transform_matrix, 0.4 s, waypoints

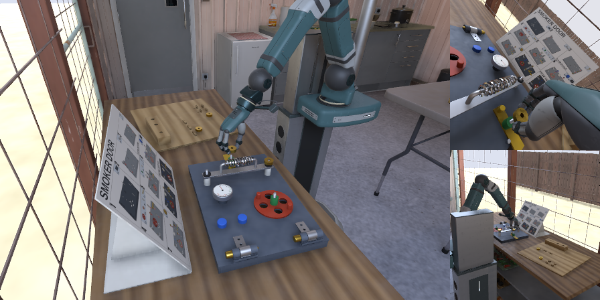R 211 -509 98, 0 0 -100, 26 -97 0, 22, tips 15 29 124, 24 67 125, 6 65 125. Base. Camera 943 -788 581, -80 28 -53, 32 95 1
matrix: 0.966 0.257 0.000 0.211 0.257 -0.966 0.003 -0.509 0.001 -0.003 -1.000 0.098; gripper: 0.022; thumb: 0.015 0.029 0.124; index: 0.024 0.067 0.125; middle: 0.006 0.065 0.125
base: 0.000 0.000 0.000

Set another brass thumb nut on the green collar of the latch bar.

matrix: 0.966 0.257 0.000 0.210 0.257 -0.966 0.003 -0.508 0.001 -0.002 -1.000 0.085; gripper: 0.008; thumb: 0.017 0.039 0.121; index: 0.023 0.061 0.123; middle: 0.007 0.061 0.123
base: 0.000 0.000 -0.001
